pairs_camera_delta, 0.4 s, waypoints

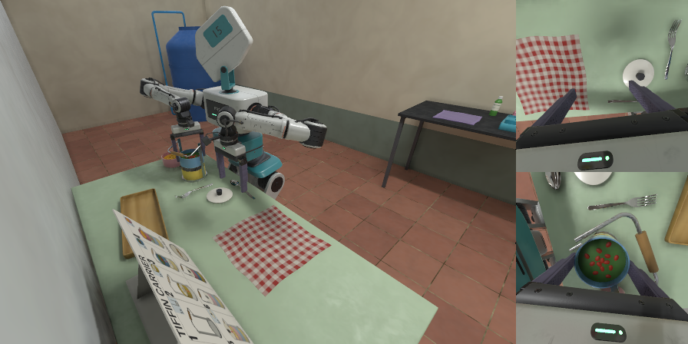R -339 -81 1236, 2 86 51, -90 24 -37, 120. L -99 37 955, 3 86 51, -68 -36 64, 128. Base. Camera 666, -2 -86 -51

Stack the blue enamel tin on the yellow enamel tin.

R: position x=+0 y=+18 z=+12 grip=-15 | L: position x=+0 y=+0 z=+0 | base forward=+0 left=+0 turn_left=+0.0
